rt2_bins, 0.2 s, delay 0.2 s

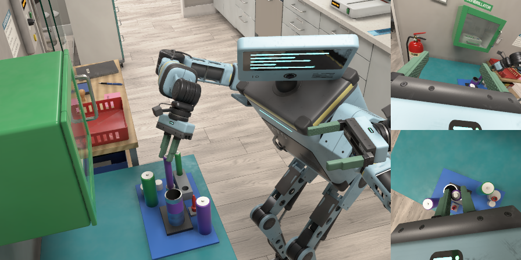R 571 -48 267, 53 18 -83, 32 -95 0, 22. L 384 386 483, 90 -42 -7, -42 -91 4, 110. Base. Camera 961 872 1039, -39 -72 -57, -85 52 -7

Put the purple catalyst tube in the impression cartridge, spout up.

0 128 128 102 128 128 128 215 128 128 128 128 128 128 0 128 128 128
